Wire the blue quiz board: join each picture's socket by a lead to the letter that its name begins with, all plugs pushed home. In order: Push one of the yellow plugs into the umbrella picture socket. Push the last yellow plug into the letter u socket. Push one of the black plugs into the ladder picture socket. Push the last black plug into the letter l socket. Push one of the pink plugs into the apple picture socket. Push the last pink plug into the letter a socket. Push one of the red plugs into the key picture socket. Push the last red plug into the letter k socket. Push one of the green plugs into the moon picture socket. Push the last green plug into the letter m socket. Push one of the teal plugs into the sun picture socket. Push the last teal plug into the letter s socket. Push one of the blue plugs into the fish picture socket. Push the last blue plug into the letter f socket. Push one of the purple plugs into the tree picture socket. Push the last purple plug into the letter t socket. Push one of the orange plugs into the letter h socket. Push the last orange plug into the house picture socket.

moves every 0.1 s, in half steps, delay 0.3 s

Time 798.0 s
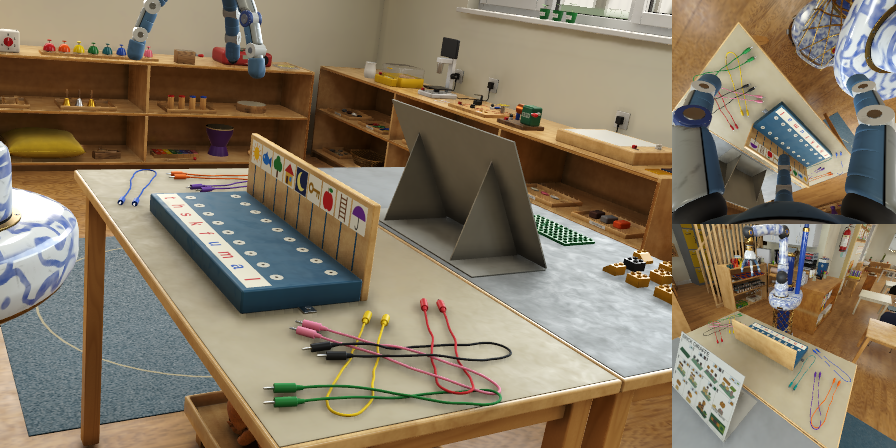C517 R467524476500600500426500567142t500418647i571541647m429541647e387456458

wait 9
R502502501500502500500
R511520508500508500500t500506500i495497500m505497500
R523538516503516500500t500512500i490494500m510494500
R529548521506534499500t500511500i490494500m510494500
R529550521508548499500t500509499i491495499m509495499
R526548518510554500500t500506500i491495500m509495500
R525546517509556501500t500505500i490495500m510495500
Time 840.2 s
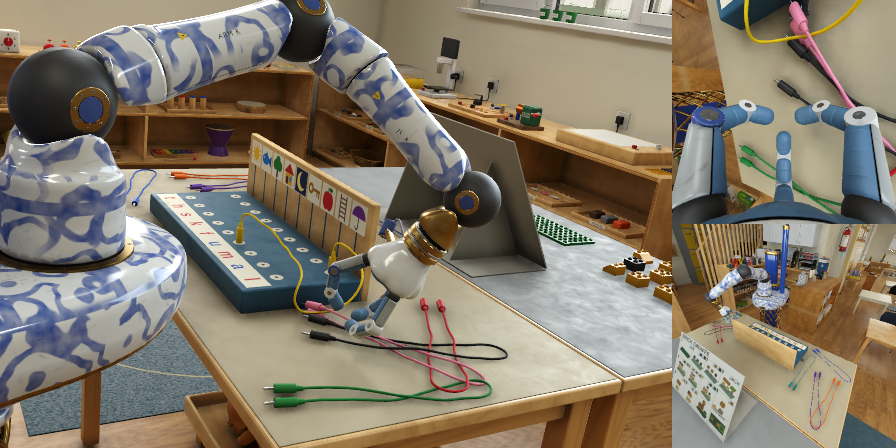C517 R517613500443581515578559480027t500479633i518511633m481510633e490515513

hold
hold
hold
hold
R499500502
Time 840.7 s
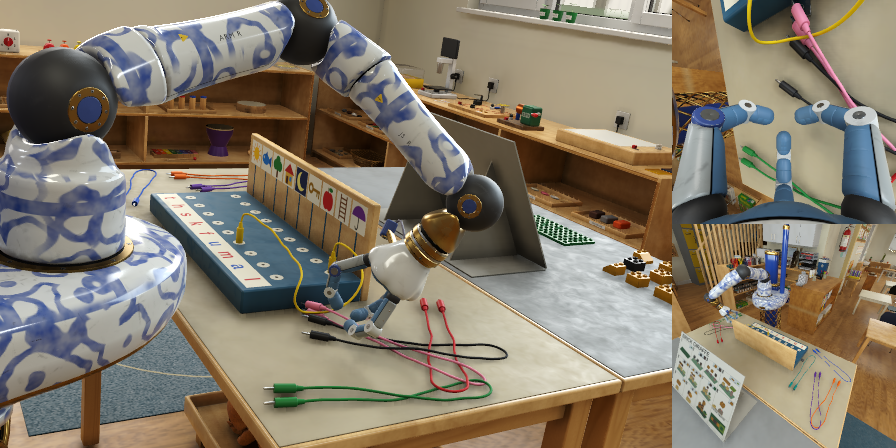C517 R517613500442580516577560480027t500479633i518511633m481510633e491516512

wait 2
R500500500
hold
R499502502
R493508510500496500500
R486516520500492500500
R484522523498490499500
R485526521498490499500
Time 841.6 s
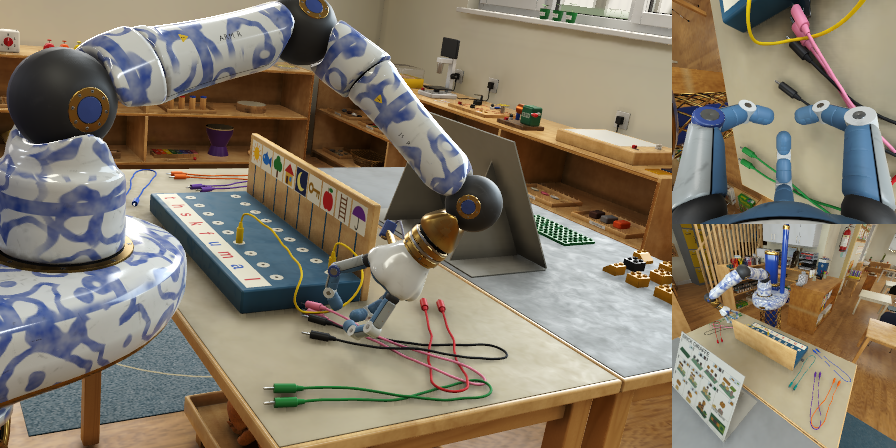C517 R516614501442580515577560480027t500479633i518511633m481510633e491516512

R487528515
R491528506500498500500
R494522501
R494516501t500504500i497498500m503499500
R496510499t500506500i495497500m505498500
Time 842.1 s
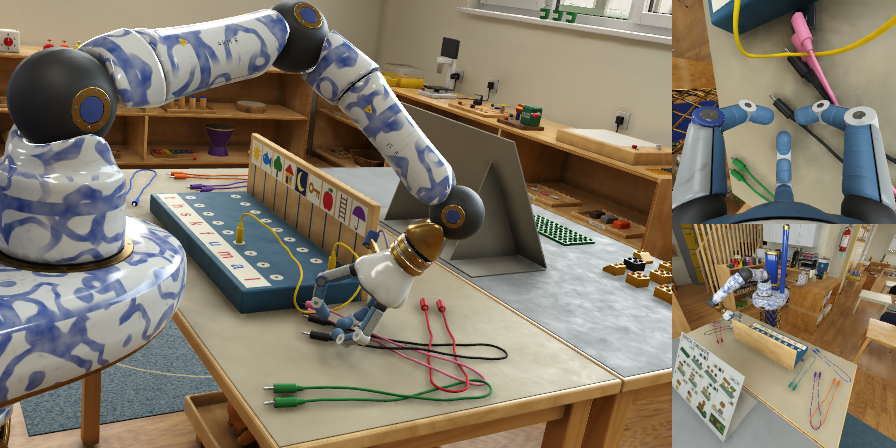C517 R513621506441580510579560486027t500479633i518511633m481510633e489519516

R498506499
R500504500t500504500i495497500m504497500
R500504500t500504500i495498500m504497500
R500504500t500504500i495498500m504498500
Rt500504500i495498500m505498500
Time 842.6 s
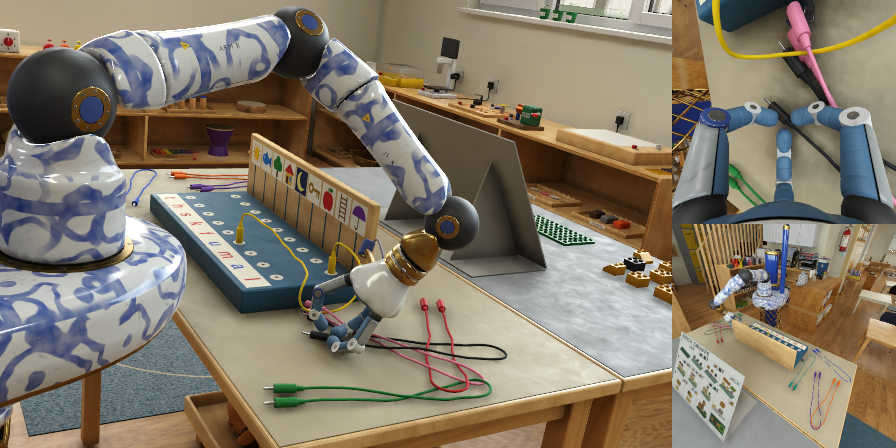C517 R512624506441580510579560486017t500485633i515508633m485508633e489521516

Rt500499500i495498500m505498500
R500500500t500499500i499500500m505498500
R498494499t500501499i497499498m502499499
R498488499t500505498i494498496m505498496
R500480500t500506497i493497495m506497495
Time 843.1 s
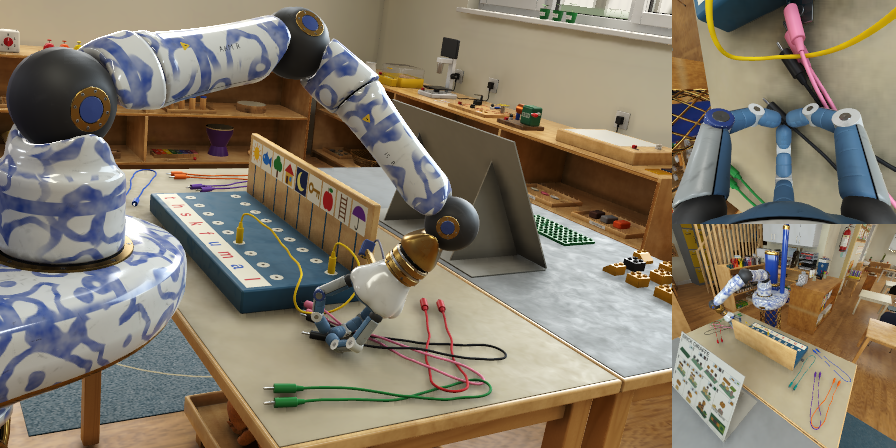C517 R512624506441580510579560486008t500487633i510505634m490505633e489521516

R500472500i492496495m507497495
R500468500e490484503
R500472500
R499484502t500502499
R500494500
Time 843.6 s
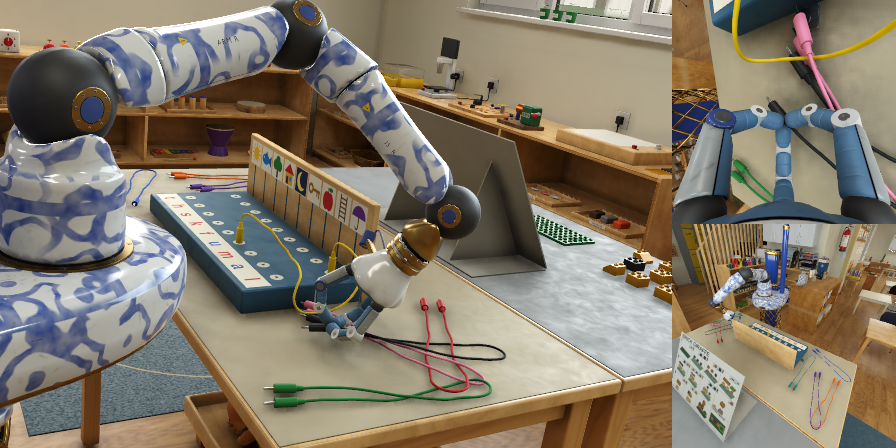C517 R512619505441580510579560486004t500491631i509505633m491504633e488518516

hold
Rt500502500
R499496502
R500478514502498497500
R498456530505496489500i492497495m508497495
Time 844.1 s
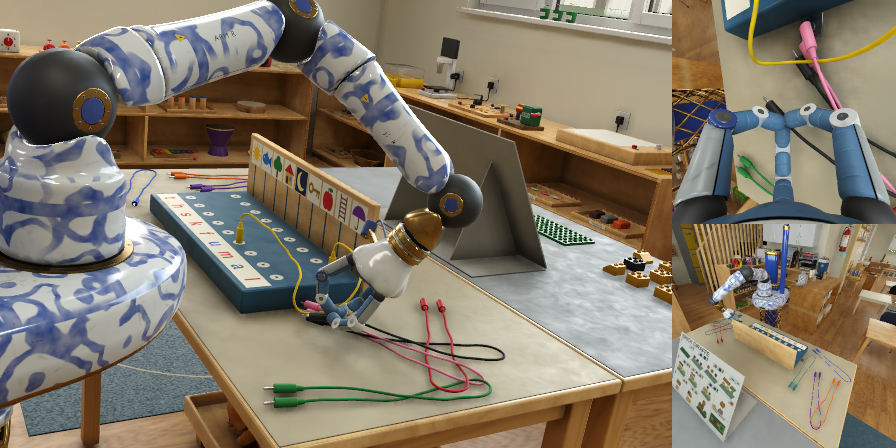C517 R512616506441580510579560486002t500492630i509503633m491503633e487516517

R495436543513494475500t500502499
R493424551519490462500e415400509
R491424555520486453500e400398503
R490432556519486452500e397404494
R490442559516486450500e397416487
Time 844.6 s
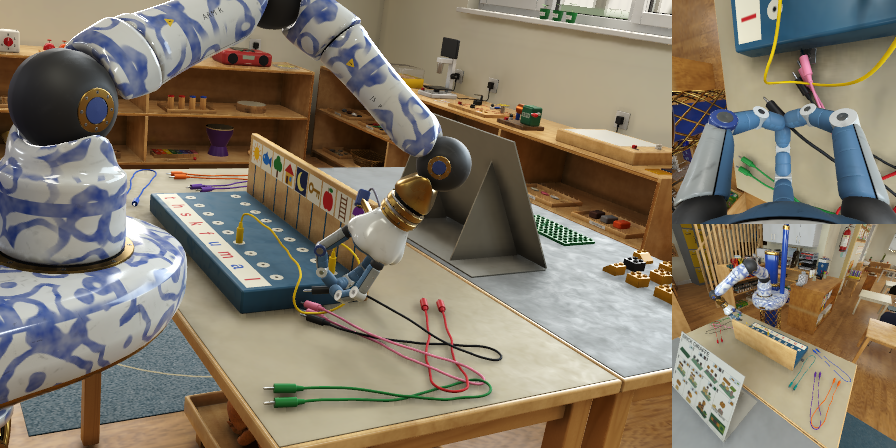C517 R511606513452587514587549493002t500493630i509503633m491503633e480505518

R491452562514484449500e396428481
R489464565511484449500
R488476570510484448500t500503498i490496493m509496493
R487488574506484446500t500504498m510496492
R488496577503484446500i489495492m511496492e430484492
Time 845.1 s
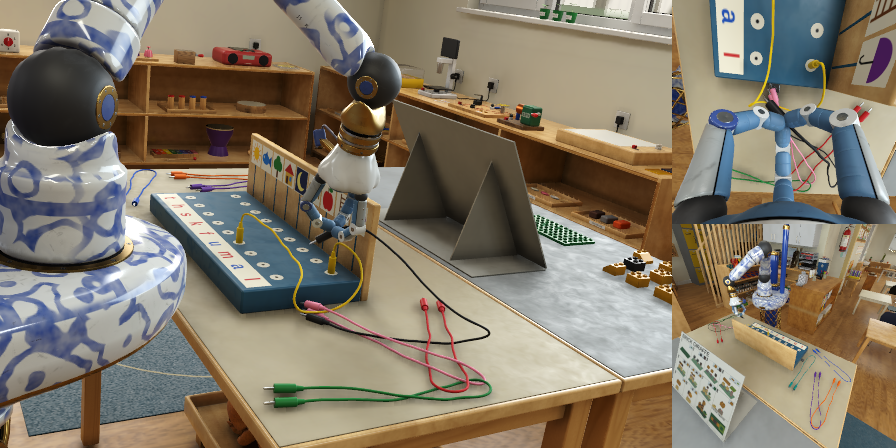C517 R510590530494597525599504511002t500493630i509503633m491503633e452481516

R487504578503486446500e437502507
R485520577501488447500e422536538
R484546565495490448500e377606585
R487564554494490449500
R491558540499490460500
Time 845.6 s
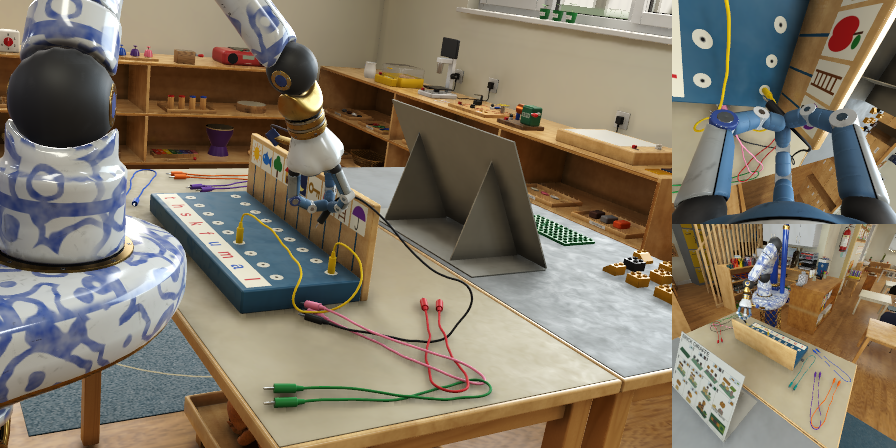C517 R508588550536588532586456524001t500493630i509503633m491504633e432475513

R497546522502494477500
R500528510
Ri490496493m509496493
R499504502t500502499i492497494m508497494
R500502500
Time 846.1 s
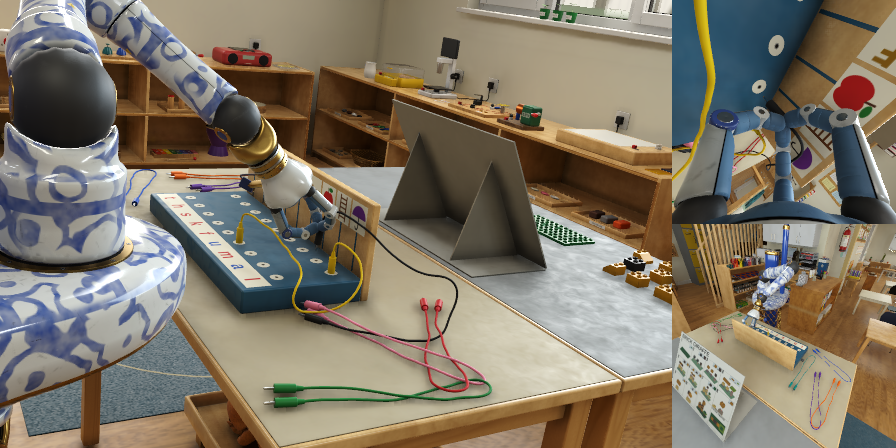C517 R506601560560573532566432531001t500493630i509503633m491504633e403507531

R500500500500500497500
hold
R500500500500500500500
hold
hold
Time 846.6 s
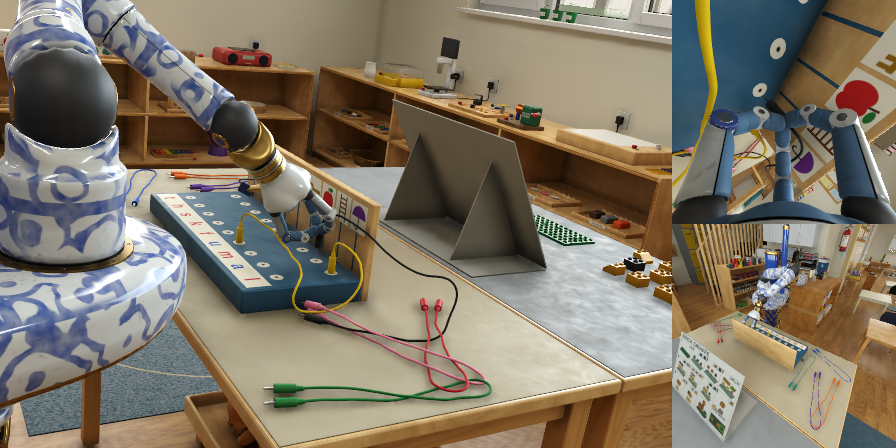C517 R506602560561572532565431531002t500493630i509503633m491503633e401511531

R500500500
R500502500
R497510500501498496500
R495514504500496490500
R498512503500496493500
R503508500501498496500
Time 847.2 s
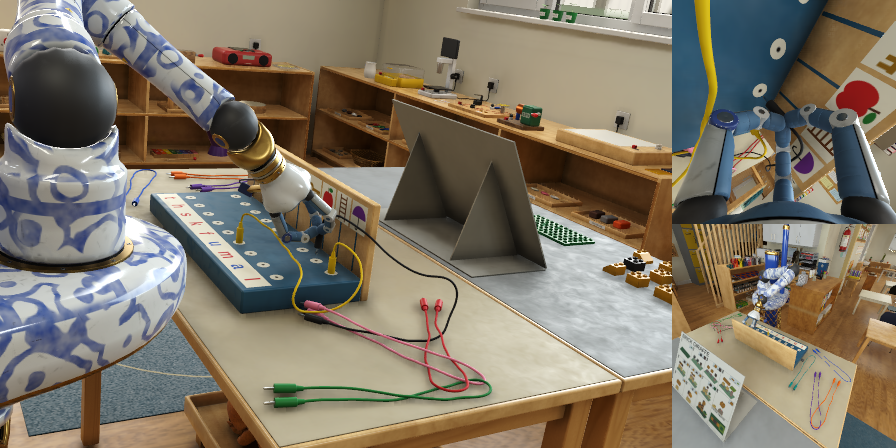C517 R506602560561572532565431531002t500493630i509503633m491503633e401511532

R506508499
R503506500500500500500
R501506498
R500506500
hold
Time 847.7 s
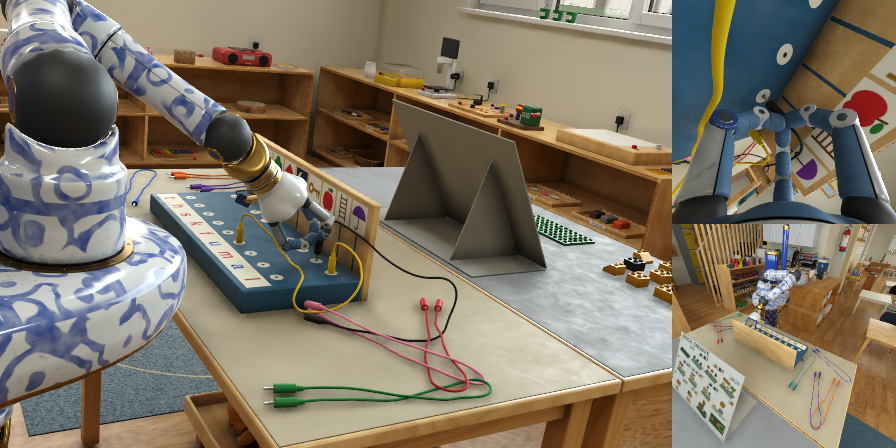C517 R506605561564569534561428533002t500493630i509503633m491503633e397520532

R500504500t500503499i491496494m509496494
Ri490495493m510496493
Rt500504498i489495492m511495492
hold
R500506500
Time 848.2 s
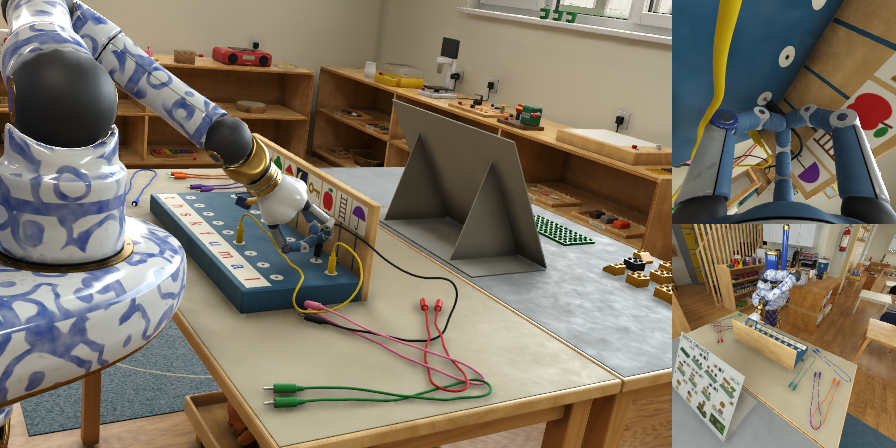C517 R506606561564569534561428533001t500493630i509504633m491504633e397521533

R500510500
R500514500
R500514500
R500516500
R500518500
R500520500
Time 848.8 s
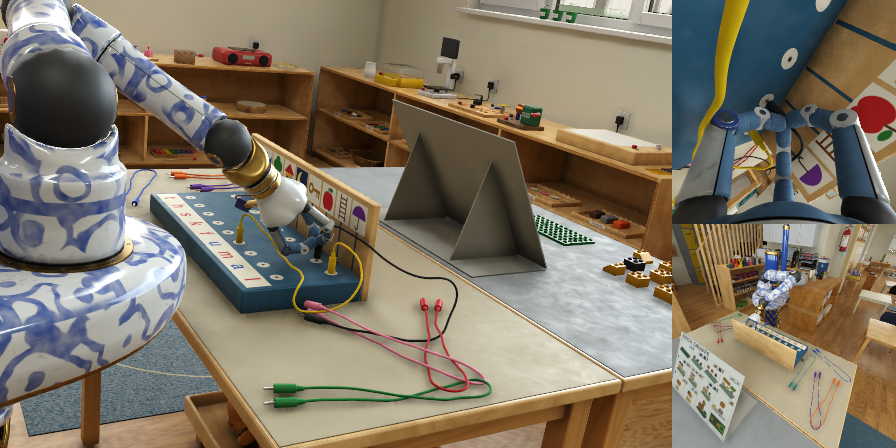C517 R506608561564569534561428532001t500494630i509504633m491504633e397523533

R502516501
hold
hold
R500504500t500501499i490494493m510494493
R500496500500500500500t500496501i496497496m504497496
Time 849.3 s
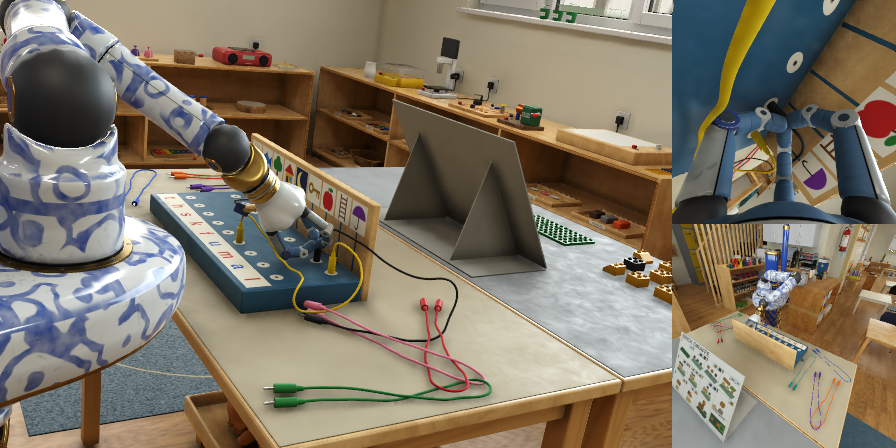C517 R506609561564569534561427532002t500495630i509506633m491505633e396525533

R498494499t500488503i505503499m495503499
R497492498t500485503i509506500m491506500
R495488497i510507500m490507500
R491484496i507504501m493504501
R487474494i503502500m497502500
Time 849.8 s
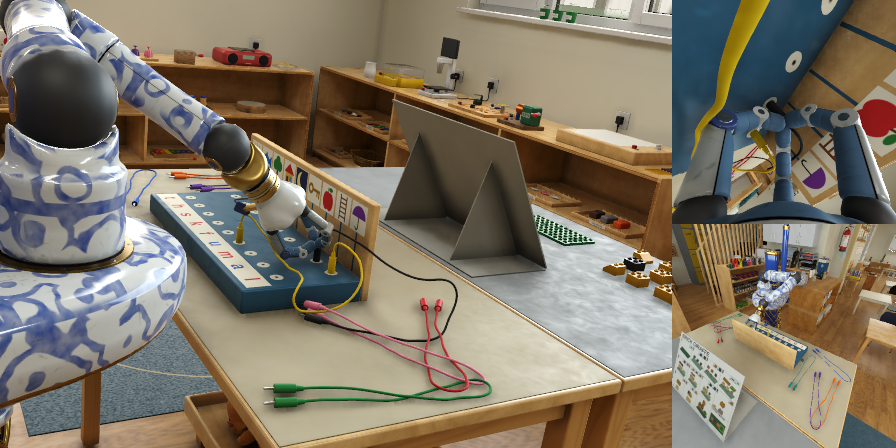C517 R506609561564569534561428532002t500493630i509504633m491504633e396524533

R481470492500500503500
R465482495503502510500
R453496494508506520500
R476506471511510537500
R509510445513514551500
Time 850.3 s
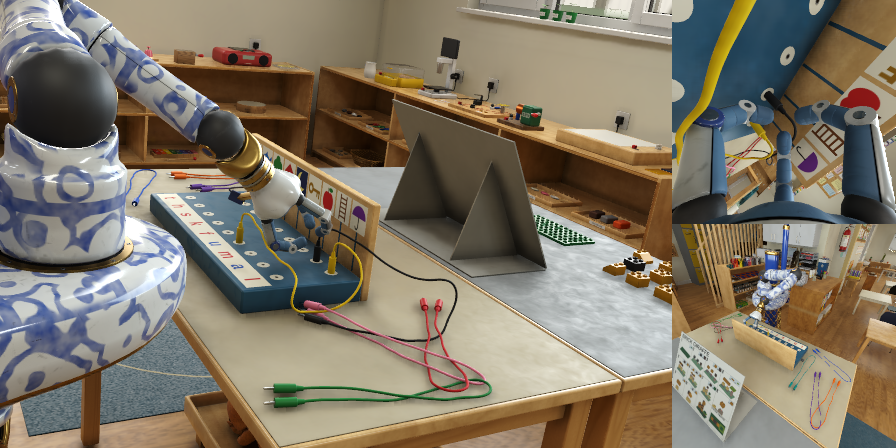C517 R503603559563569534561428532027t500479633i519511632m482511632e393518530

R524510438513516555500
R527508441510516556500
R527506443507518556500
R528506446506518558500
R528504446501520557500
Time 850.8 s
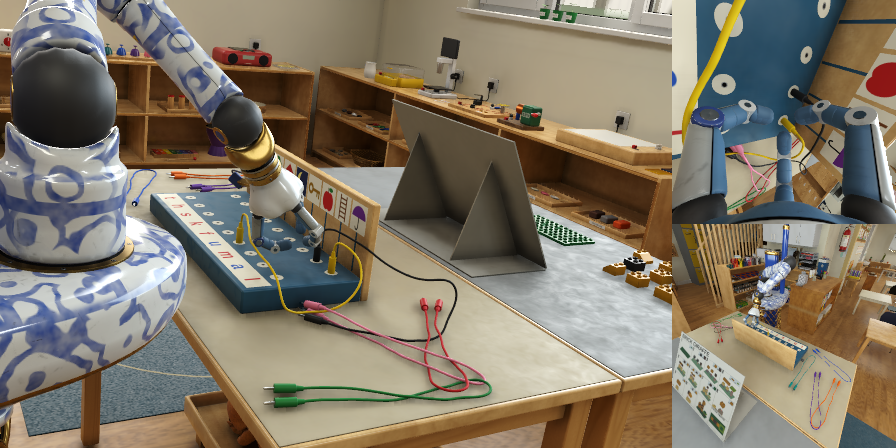C517 R498605550540584537585451518027t500479633i519511632m482511632e413497529

R529504447496520558500
R531506446493520559500e602530493
R530508443490520556500e597546497
R530508443488520555500e597554494
R531510441484520555500
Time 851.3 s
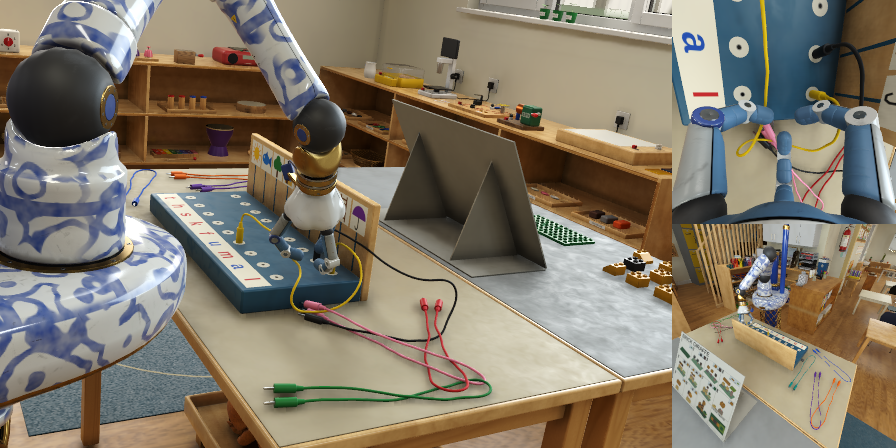C517 R504606536501593536600499500027t500479633i519511632m482511632e449488522

R534514438482520553500
R533516435480518549500
R527522443484512537500
R519526455490508525500
R510518475495504511500
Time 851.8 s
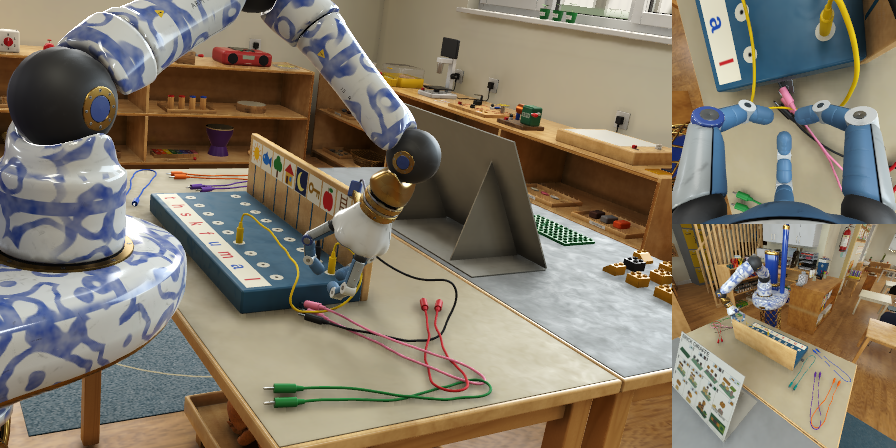C517 R511609521460587529586546478027t500479633i519511632m482511632e475503520

R504506491
R498500499500500500500
hold
hold
hold
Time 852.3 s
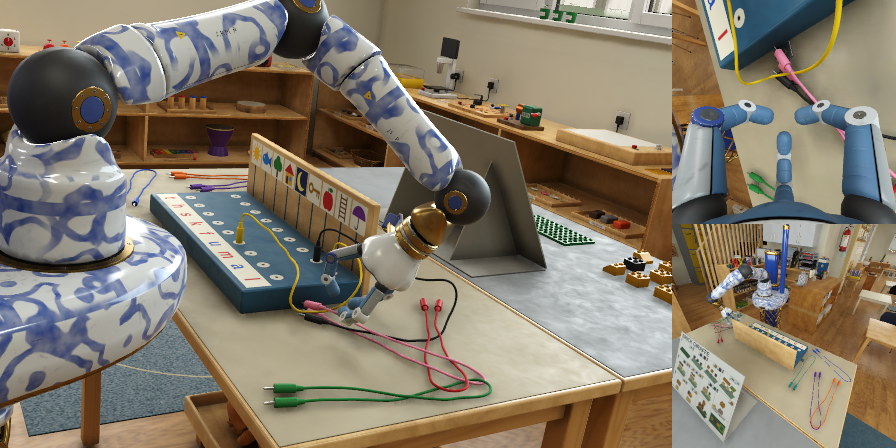C517 R515613511445580524573560468027t500479633i519511632m482511632e488514515

hold
R500506510490500479500e459486530
R501510520481500457500e418466555
R498508523478500448500e400462559
R500506517478500448500e392470556
R500506517476498447500
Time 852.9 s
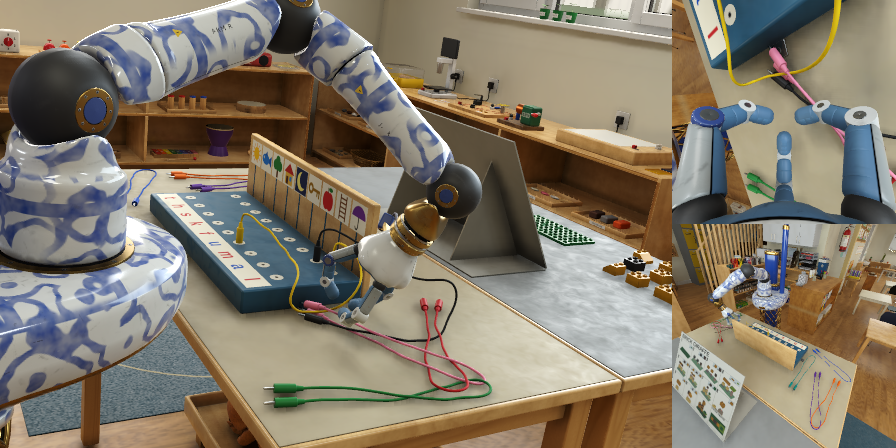C517 R516615512454586521579551465027t500479633i519511632m482511632e485513517

R497508518476498447500
R496508517476500447500
R496510517476500447500
R495516514477500450500e378542534
R496522509479500456500e394558529
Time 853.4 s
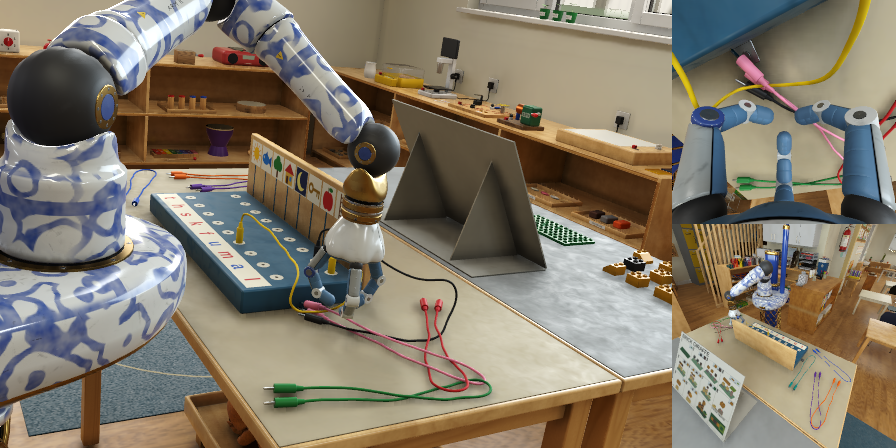C517 R517617516499600501592501460027t500479633i519511632m482511632e457506531

R498524506488498472500
R497522500
R497518493498500496500
R496506488
R493504483
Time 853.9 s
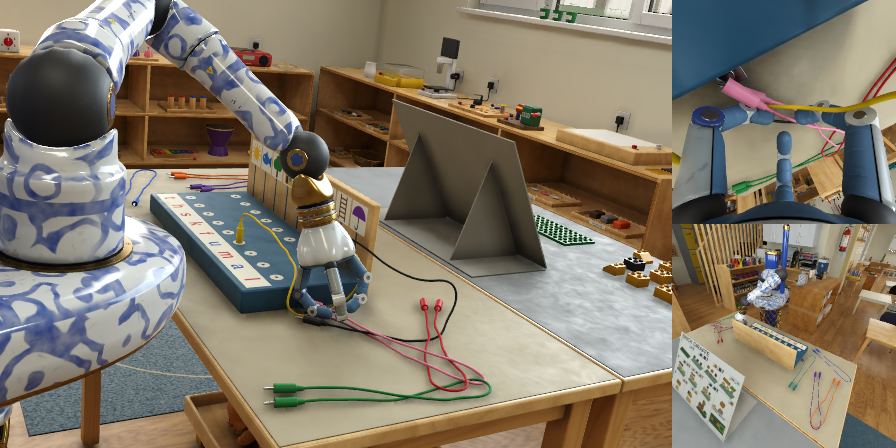C517 R517622518533593486586464463027t500480632i519511632m482511632e431515539

R493504483
R493502483t500498501
R493500483500500500500
R498486486506500509500
R500472490512502521500t500498502
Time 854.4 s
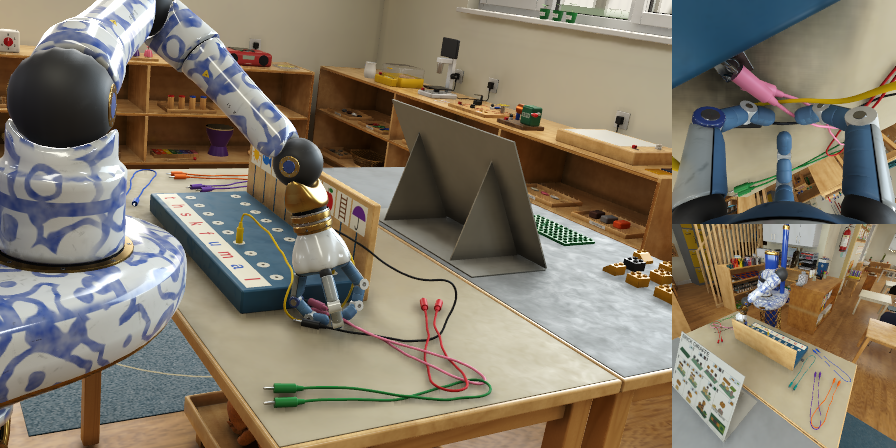C517 R515623515534593485585463463026t500480632i519511632m482511632e431515539

R501472488522506535500t500499501e579450475
R499478487530508548500e610458465
R499484484531508553500t500501499
R498488482531508556500
R495488482531510556500
